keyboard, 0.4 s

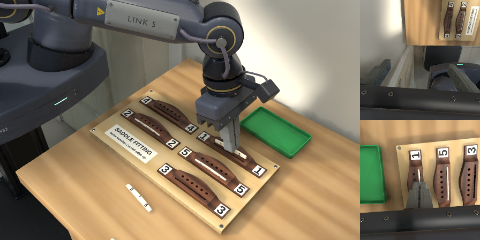R 95 515 468, 16 98 -14, -67 0 -74, 2. L 0 254 736, 0 100 0, -72 0 -69, 110. Camera 1383, 0 70 72, 100 0 0

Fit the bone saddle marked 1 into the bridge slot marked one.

R> f2 s1 x2
